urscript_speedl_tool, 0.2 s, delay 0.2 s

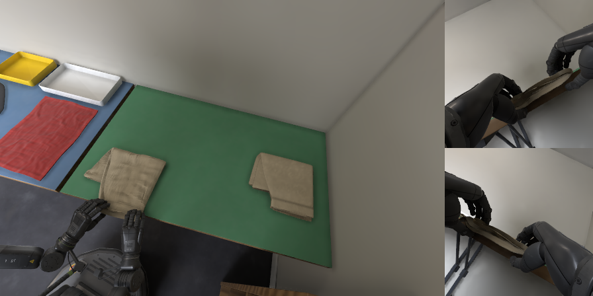R -269 884 212, -9 44 89, 1 -90 44, 30, tips 15 24 124, 21 69 125, 4 68 126, -12 68 122, -28 69 109. L -382 883 241, 50 43 75, -19 90 -39, 28, tips 15 -25 124, 21 -67 125, 4 -69 125, -12 -67 122, -27 -70 109. Base. Camera 885, 9 84 54, 99 -11 0

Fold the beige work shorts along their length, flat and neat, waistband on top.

speedl(in_tool([0.000, 0.033, -0.013, 0.08, 0.01, 0.04]), a=5) # right
rq_move(214) # right
set_thumb([0.000, 0.015, 0.000]) # right
set_index([0.000, -0.012, 0.000]) # right
set_middle([0.000, -0.013, 0.000]) # right
set_ring([0.000, -0.013, 0.000]) # right
set_little([0.000, -0.013, 0.000]) # right
speedl(in_tool([0.001, -0.029, -0.009, -0.08, 0.01, -0.02]), a=5) # left
rq_move(214) # left
set_thumb([0.001, -0.011, 0.000]) # left
set_index([0.000, 0.014, 0.000]) # left
set_middle([0.000, 0.016, 0.000]) # left
set_ring([0.000, 0.012, 0.000]) # left
set_little([0.000, 0.013, 0.000]) # left
set_base([0.000, 0.000, 0.00])
